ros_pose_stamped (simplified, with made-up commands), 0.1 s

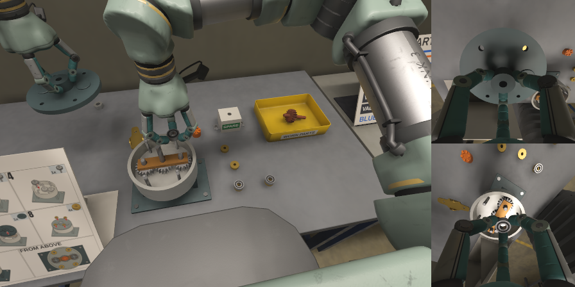R 412 24 219, 0 -1 -100, -100 0 0, 23, tips 0 -19 146, 17 10 146, -17 10 146. L 589 276 260, 0 0 -100, 50 -87 0, 33, tips 0 25 145, 22 -12 146, -20 -12 146. Camera 102 -12 570, 60 -11 -79, -18 -98 0
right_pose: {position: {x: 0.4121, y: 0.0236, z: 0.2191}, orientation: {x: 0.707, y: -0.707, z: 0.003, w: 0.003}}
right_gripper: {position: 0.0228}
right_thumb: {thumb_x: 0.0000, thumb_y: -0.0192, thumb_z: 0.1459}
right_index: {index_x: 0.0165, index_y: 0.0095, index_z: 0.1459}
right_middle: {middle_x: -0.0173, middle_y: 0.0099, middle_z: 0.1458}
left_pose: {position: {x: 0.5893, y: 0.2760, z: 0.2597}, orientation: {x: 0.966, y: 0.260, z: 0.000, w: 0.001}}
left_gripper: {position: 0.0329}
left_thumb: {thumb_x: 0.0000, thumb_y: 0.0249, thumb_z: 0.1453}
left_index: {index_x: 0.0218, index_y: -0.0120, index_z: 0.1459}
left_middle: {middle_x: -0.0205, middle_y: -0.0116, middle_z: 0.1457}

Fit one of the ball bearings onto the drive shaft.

right_pose: {position: {x: 0.4073, y: 0.0629, z: 0.2088}, orientation: {x: 0.707, y: -0.707, z: 0.001, w: 0.000}}
right_gripper: {position: 0.0082}
right_thumb: {thumb_x: 0.0000, thumb_y: -0.0112, thumb_z: 0.1427}
right_index: {index_x: 0.0060, index_y: 0.0033, index_z: 0.1407}
right_middle: {middle_x: -0.0069, middle_y: 0.0037, middle_z: 0.1407}
left_pose: {position: {x: 0.5889, y: 0.2756, z: 0.2624}, orientation: {x: 0.966, y: 0.260, z: 0.001, w: 0.000}}
left_gripper: {position: 0.0184}
left_thumb: {thumb_x: 0.0020, thumb_y: -0.0031, thumb_z: 0.1303}
left_index: {index_x: -0.0131, index_y: 0.0110, index_z: 0.1180}
left_middle: {middle_x: 0.0086, middle_y: 0.0042, middle_z: 0.1257}
